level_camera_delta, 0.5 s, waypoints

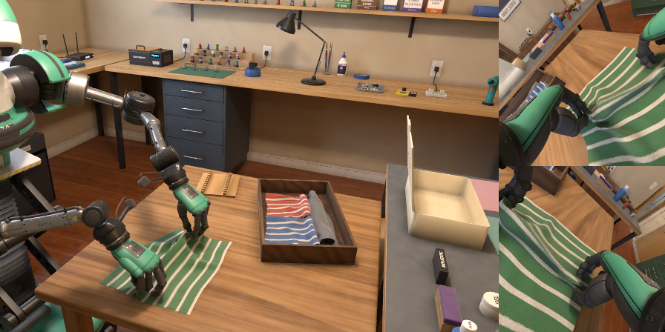R -221 670 727, 0 100 0, 95 0 -30, 29, tips 15 25 124, 24 69 125, 6 69 125, -10 40 66, -21 39 60. L -135 631 907, 0 100 -1, -86 0 52, 0, tips 15 -40 123, 23 -55 124, 6 -55 124, -10 -43 56, -22 -42 51. Base. Camera 1425, 2 42 91, 100 -4 0

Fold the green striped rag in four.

R500503500500500500492t500504500i500496500m500496500r500500500l500500500 L500500500500500500499t501489496i499505498m500506497r500500500l500500500 B500500500
